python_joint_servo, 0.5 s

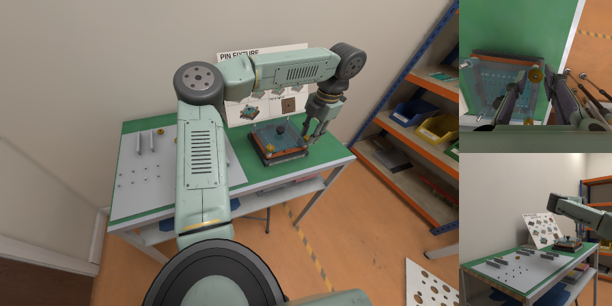R joints -3 111 89 89 69 91 -11, 618 -376 95, 0 0 -100, -97 -25 0, 34. Torso joints 556. Base. Camera 233 -15 503, 66 -13 -74, -19 -98 0
arm.servo_j([-0.048, 1.933, 1.557, 1.552, 1.208, 1.590, -0.187])
arm.gripper.move(0.034)
torso.move(0.556)
base.move(0.000, 0.000, 0.000)

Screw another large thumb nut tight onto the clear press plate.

arm.servo_j([-0.049, 1.941, 1.566, 1.552, 1.200, 1.583, -1.367])
